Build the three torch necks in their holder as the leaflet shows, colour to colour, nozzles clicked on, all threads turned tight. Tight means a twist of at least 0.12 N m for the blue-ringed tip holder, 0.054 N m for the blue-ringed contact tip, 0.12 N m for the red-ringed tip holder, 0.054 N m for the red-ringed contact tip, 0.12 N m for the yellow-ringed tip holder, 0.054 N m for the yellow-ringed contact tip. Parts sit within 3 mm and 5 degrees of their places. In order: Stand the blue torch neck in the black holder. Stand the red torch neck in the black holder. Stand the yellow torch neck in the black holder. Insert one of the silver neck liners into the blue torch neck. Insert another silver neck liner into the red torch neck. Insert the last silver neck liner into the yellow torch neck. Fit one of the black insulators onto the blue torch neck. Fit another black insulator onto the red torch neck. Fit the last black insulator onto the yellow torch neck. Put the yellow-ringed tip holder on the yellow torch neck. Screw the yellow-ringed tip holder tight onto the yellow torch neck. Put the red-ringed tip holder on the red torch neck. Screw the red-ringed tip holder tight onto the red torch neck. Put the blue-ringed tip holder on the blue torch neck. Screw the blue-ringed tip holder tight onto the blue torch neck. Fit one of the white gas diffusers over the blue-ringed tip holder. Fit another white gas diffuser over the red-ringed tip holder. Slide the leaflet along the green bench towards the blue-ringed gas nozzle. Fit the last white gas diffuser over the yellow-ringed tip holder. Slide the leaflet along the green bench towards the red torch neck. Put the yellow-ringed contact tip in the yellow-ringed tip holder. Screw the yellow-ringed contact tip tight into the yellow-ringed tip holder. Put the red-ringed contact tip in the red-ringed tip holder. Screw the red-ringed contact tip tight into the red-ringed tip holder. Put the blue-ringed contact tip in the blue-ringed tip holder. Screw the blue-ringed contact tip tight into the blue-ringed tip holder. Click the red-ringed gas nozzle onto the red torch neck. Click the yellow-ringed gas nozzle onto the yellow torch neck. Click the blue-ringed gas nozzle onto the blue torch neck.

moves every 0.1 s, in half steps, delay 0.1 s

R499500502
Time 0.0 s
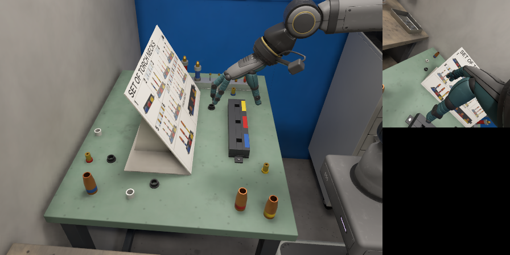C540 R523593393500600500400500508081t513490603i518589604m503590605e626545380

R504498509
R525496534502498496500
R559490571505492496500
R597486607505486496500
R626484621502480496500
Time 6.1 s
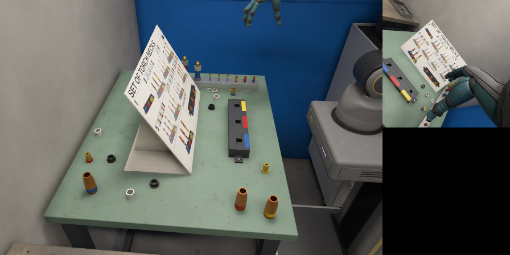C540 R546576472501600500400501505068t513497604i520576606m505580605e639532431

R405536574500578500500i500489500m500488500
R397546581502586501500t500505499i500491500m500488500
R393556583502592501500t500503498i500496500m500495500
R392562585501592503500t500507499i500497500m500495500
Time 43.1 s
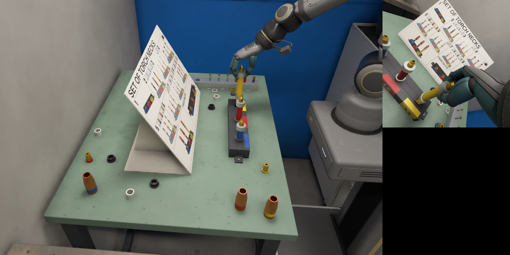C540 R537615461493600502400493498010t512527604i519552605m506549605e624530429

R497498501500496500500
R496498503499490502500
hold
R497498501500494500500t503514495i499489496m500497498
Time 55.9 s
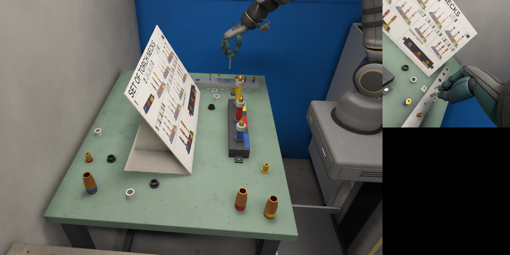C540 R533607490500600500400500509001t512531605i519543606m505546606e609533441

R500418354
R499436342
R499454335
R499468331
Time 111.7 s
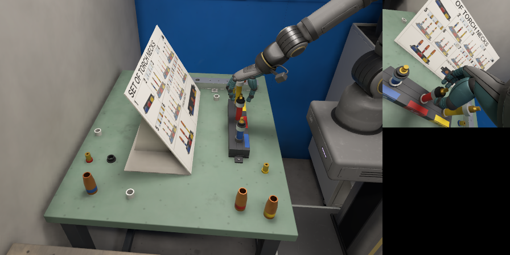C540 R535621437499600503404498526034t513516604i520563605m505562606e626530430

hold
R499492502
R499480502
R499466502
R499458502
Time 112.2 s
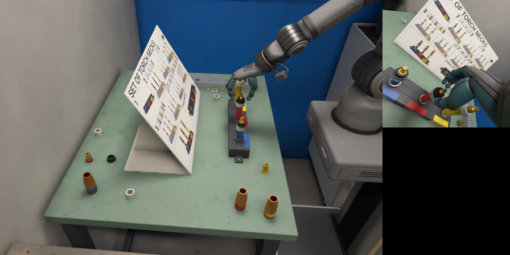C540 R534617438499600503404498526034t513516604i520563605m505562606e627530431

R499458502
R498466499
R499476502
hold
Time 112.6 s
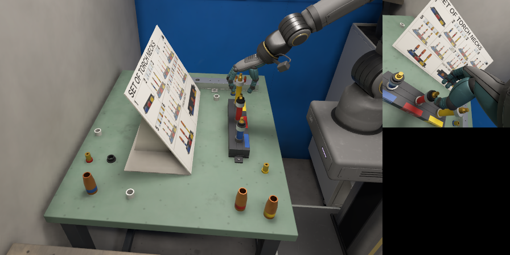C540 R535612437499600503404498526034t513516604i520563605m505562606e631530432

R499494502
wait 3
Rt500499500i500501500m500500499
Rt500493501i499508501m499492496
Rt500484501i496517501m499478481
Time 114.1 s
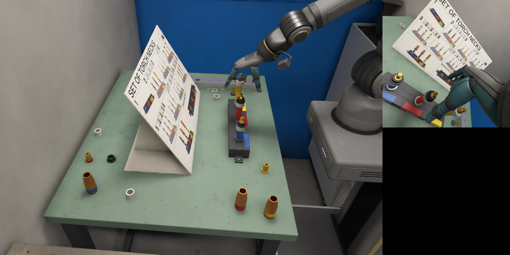C540 R535612437499600503404498526060t513490603i513588604m505537563e631530431

B500532500
B501542500
B501542500
B500532500
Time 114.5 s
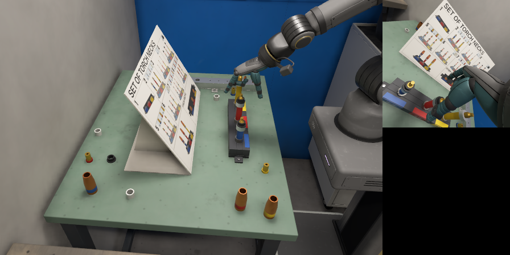C540 R533611424499600503404498526060t513490603i513588604m505537563e630530417

B501515500
B511503500
R498500508 B527498500
B542499500
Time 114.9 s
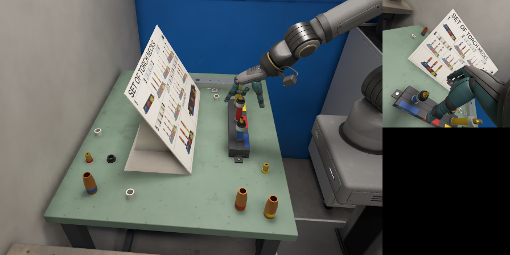C540 R529611420498600503404498526060t513490603i513588604m505537563e625530414

B550499500
B550500499
B541500499
B525500500
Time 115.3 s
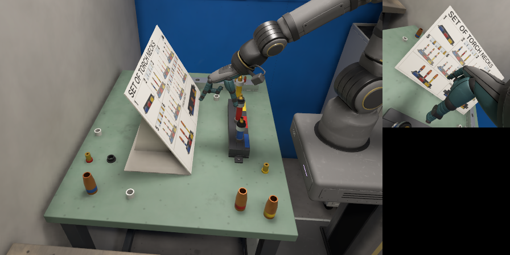C540 R511612421499600503404498526060t513490603i513588604m505537563e606530415

hold
hold
hold
hold
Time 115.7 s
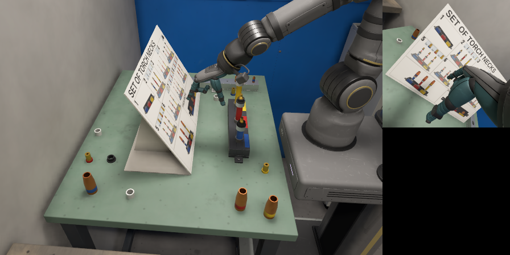C540 R507611421499600503404498526060t513490603i513588604m505537563e604530415

hold
R499478502t500505501i499494501
R497456496500504500500t500511501i499489501
R487442474496522503500t500513501i500488501
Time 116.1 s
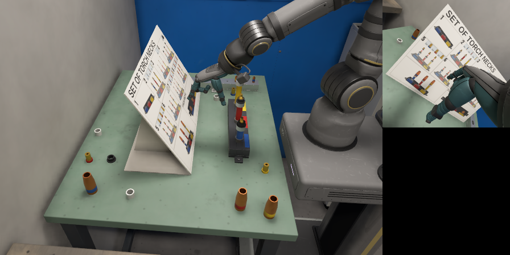C540 R507609421499600503404498527052t513494604i512581606m505537563e605531416

R473448449492544502500t500513500i500492499
R462462423488568505500t500511500i500492499
R456476405487582507500t500512500i500491500
R453488395485590510500t500502500i500499500
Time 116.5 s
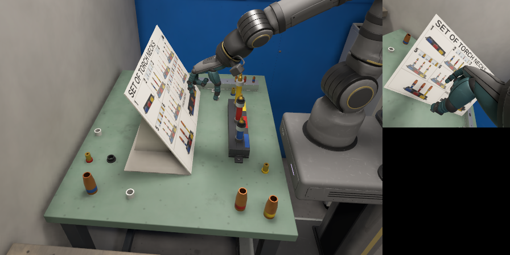C540 R502602410497600499417498555031t513509605i513569605m505537563e600530412

R451494389485594515500t500506500i500495500m500500498
R450500386486594517500t500502500i500496500m500499500
R447506384489592521500t500503500
R440512385489588524500t500499500i500499500m500500501
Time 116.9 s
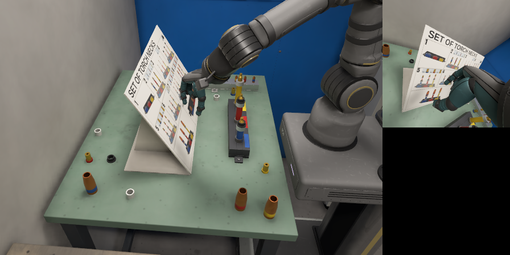C540 R494601392487599495456499590025t513513605i513565606m505536562e580532407

R431518388492586527500t500504499i500495499m500500499
R416528395494580531500t500502500i500498500m500501500
R401540410498572533500t500503500i500497500
R384554446499556536500t500506499i501494499m500500498
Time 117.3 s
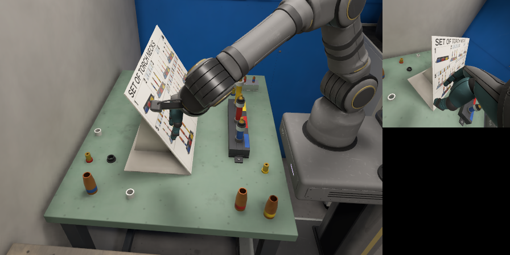C540 R482604375472596501497498600021t513515604i513562605m505536562e557547393

R373566486502540538500t500501500i500501500m500500501
R374572534503518536500t500499500i500502500m500500501
R380576569503502531500
R391576596503492524500
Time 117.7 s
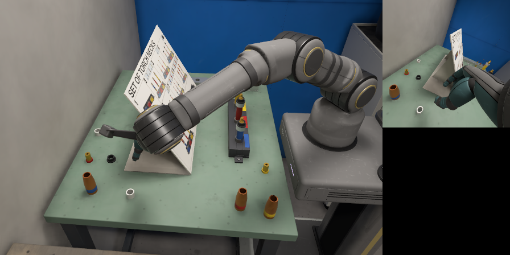C540 R462615373456589510520499598020t513517604i513562605m505537562e544566385

R401576610501486519500
R415576611501486514500
R429576605500486512500
R446572591500488509500
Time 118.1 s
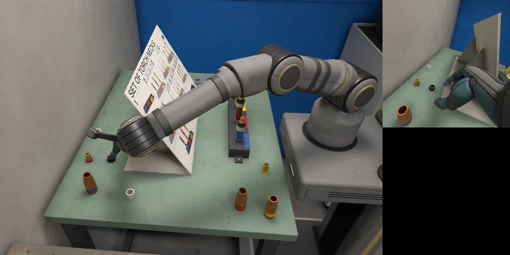C540 R445629392446584508513500599021t513516604i513562605m505537563e539572391

R458570577
R471564557500494504500
R481558540
R489546524
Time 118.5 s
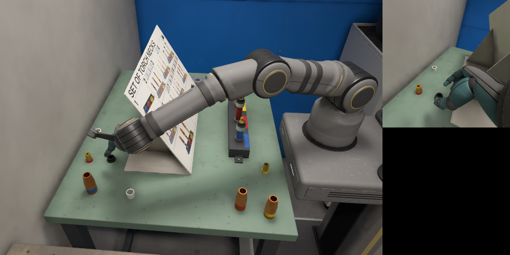C540 R439639401443582506510500600021t513516604i513562605m505537563e536578395

R495534513500498500500
R498520508
R498510504
hold
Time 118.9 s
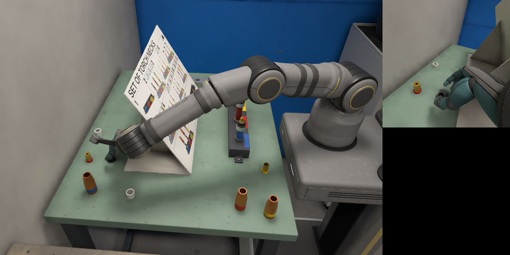C540 R438645403443582505509500600021t513516604i513562605m505537563e535581395

hold
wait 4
R502498501
hold
hold
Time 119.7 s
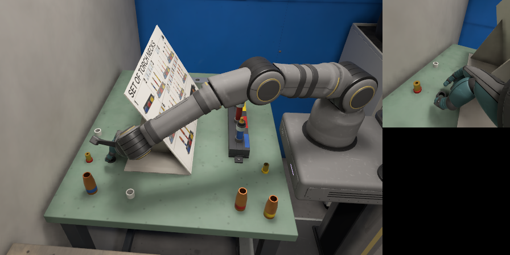C540 R438645403443582505509500600021t513516604i513562605m505537563e535581395

hold
R501510503
R503520504
R503526504
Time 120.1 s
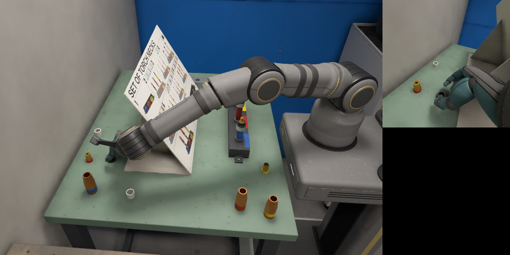C540 R438647404443582505509500600021t513516604i513562605m505537563e535581395

R501522503499500502500
hold
R502506501
R502502501
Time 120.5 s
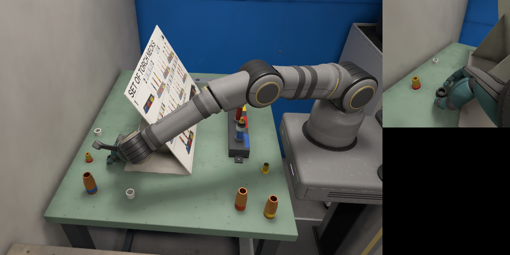C540 R438650404443582505509500600021t513516604i513562605m505537563e535583395

hold
R499500502
hold
hold
hold
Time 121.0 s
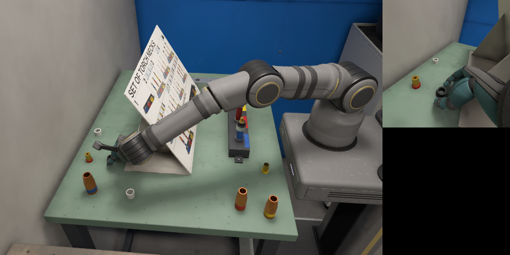C540 R438650404443582505509500600021t513516604i513562605m505537563e535583395

Rt500503500i500498500
Rt500505500i500496500
Ri500496500
Rt500504500i500496500
Rt500503500i500496500
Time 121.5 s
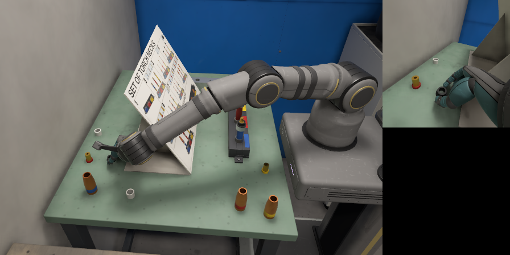C540 R438650404443582505509500600014t513521604i513559605m505537563e535583395

Rt500503500i500496500
Rt500503500i500495500
Rt500504500i500495500
Ri500495500
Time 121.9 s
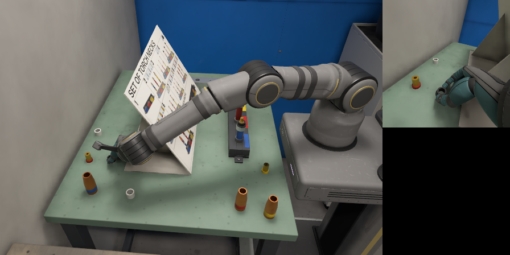C540 R438650404443582505509500600009t513524605i513554606m505537563e535583395

Rt500502499i500497499m500500499
Rt500506498i501493497m500500497
Rt500508498i501493497
R502496501t500509498i501493498m500500497
R504478493m500500497
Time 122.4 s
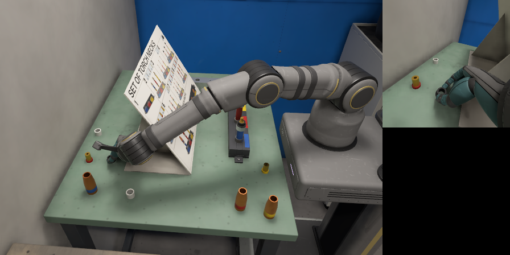C540 R438650404443582505509500600008t513524604i513553605m505537560e535583395

R509458480t501508498
R522444446i501492498m500500497
R542440414
R567440386
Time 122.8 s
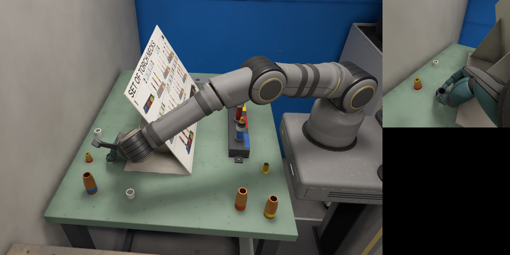C540 R441642396442582505509500600008t513525604i513553605m505537556e537577392

R589442378m500500498
R611448388e556420464
R629456406501500498500
R636468438m500501498
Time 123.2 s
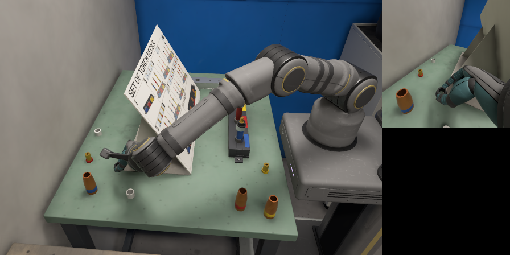C540 R455634379442581505509500600008t513525604i513553605m505537555e546564385

R636478467e574414490
R624492494501500498500e585424478
R607502513499500497500e592442461
R578516520e580468453
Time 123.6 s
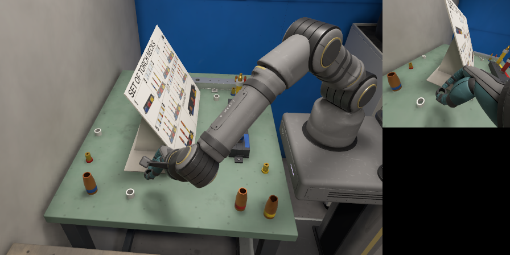C540 R479631373442582505507500600008t513525604i513553605m505538553e559551382

R553522520e560488457
R528520515e534500471
hold
hold
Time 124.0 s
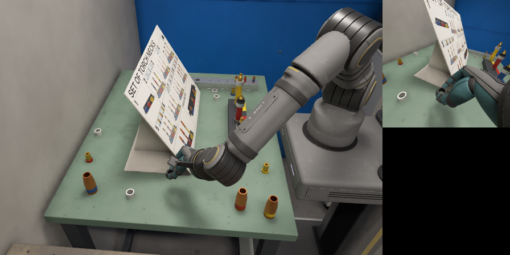C540 R485634375443582504508500600008t513525604i513553605m505538553e567550376

hold
hold
B499500500
B491500500
B476500500
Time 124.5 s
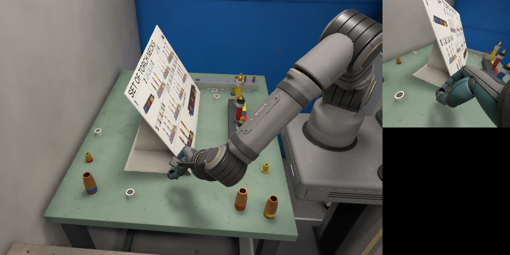C540 R486635376443582505508500600008t513525604i513553605m505538553e568550376

B460500500
B450501500
B449501500
B456501500
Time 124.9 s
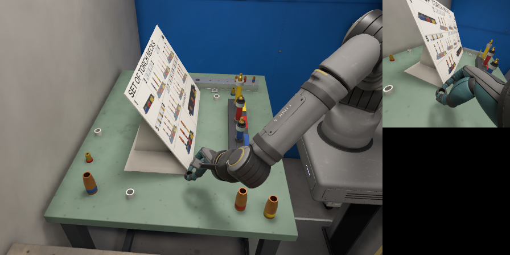C540 R505634374443582505508500600008t513525604i513553605m505538553e586550374

B470500500
B487498500
B498487500
B501472499
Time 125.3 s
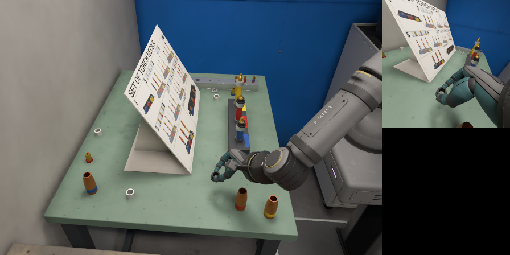C540 R512635374443582505508500600008t513525604i513553605m505538553e594550375

B500458499
B500455499
B500462500
B500478500
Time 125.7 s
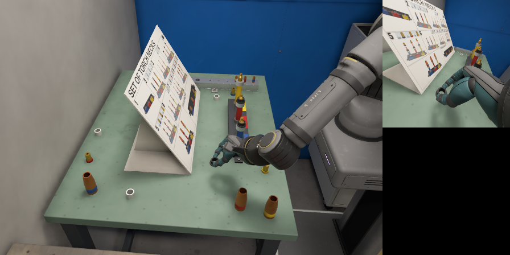C540 R513634392443582505508500600008t513525604i513553605m505538553e595550392

hold
hold
R499500497
hold
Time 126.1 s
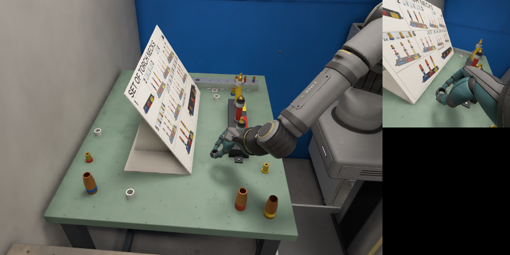C540 R514635393443582505508500600008t513525604i513553605m505538553e595550394

hold
hold
R498516504
R497536505e498522474
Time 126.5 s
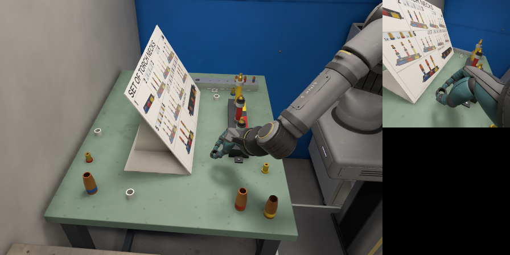C540 R514635393443582505508500600008t513525604i513553605m505538553e595550393

R496554507500502500500e500534462
R497558505e503540456
R498548504e501536464
R500536504e503526474
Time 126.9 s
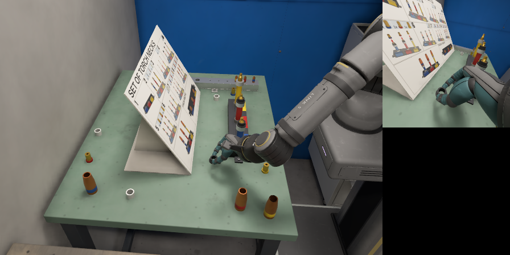C540 R513644394443582505509500600008t513525604i513553605m505538553e595556387

R501522503e505516482
Re507510488
hold
R499500502e507506490
